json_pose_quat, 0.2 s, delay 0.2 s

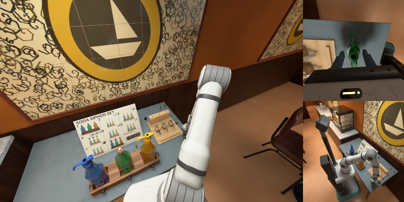R 382 -273 791, 0 -1 -100, -96 -28 0, 54. Base. Camera 5 126 1578, 73 -21 -65, -28 -96 0
{"arm": {"position": [0.382, -0.273, 0.791], "rotation": [0.002, 0.799, -0.601, 0.005], "gripper": 0.054}, "base": [0.000, 0.000, 0.000]}

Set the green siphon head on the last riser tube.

{"arm": {"gripper": 0.018}}
